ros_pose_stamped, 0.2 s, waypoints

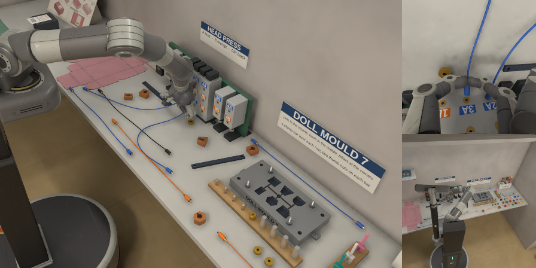R 667 -45 39, 21 20 -96, -14 97 17, 0, tips 0 -14 159, 30 126 155, 0 6 162, -30 126 156. Base. Camera -28 -1224 1107, 42 62 -66, 86 -51 6
pose: {position: {x: 0.6672, y: -0.0454, z: 0.0388}, orientation: {x: -0.060, y: 0.987, z: 0.095, w: 0.113}}
gripper: {position: 0.0000}
thumb: {thumb_x: 0.0000, thumb_y: -0.0140, thumb_z: 0.1590}
index: {index_x: 0.0303, index_y: 0.1264, index_z: 0.1554}
middle: {middle_x: 0.0000, middle_y: 0.0059, middle_z: 0.1617}
ring: {ring_x: -0.0303, ring_y: 0.1259, ring_z: 0.1558}
base: {forward: 0.0000, left: 0.0000, turn_left: 0.000}

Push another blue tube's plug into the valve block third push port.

pose: {position: {x: 0.6767, y: -0.0438, z: 0.0367}, orientation: {x: -0.056, y: 0.987, z: 0.090, w: 0.117}}
gripper: {position: 0.0001}
thumb: {thumb_x: 0.0000, thumb_y: -0.0018, thumb_z: 0.1509}
index: {index_x: 0.0303, index_y: 0.1265, index_z: 0.1549}
middle: {middle_x: 0.0000, middle_y: -0.0139, middle_z: 0.1486}
ring: {ring_x: -0.0303, ring_y: 0.1266, ring_z: 0.1558}
base: {forward: 0.0001, left: 0.0000, turn_left: 0.000}
